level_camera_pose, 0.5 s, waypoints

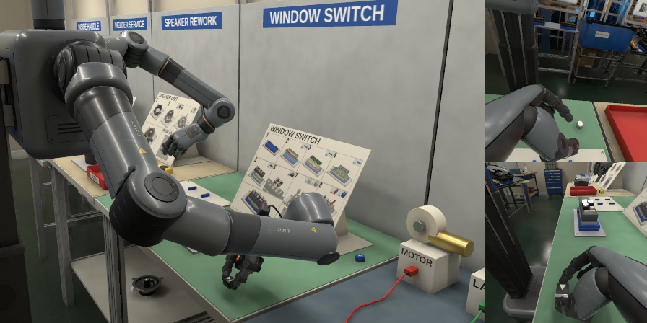R -12 482 855, -51 81 -29, -34 12 93, 9, tips 16 29 123, 25 65 124, 6 45 63, -13 42 57. L -223 358 1452, -45 73 50, 65 -11 75, 15, tips 17 -25 123, 25 -68 125, 6 -44 75, -13 -41 66. Base. Camera 521, 0 26 97, 100 -2 0
R497621464449581471466512593009t500500500i500500500m500500500r500500500 L444590613455573550565489575015t500500500i500500500m500500500r500500500 B500500500

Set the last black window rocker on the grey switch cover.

R495608469469581451426512566000t504517495i499484494r500499501 L444589613455573550565489575015i500499500
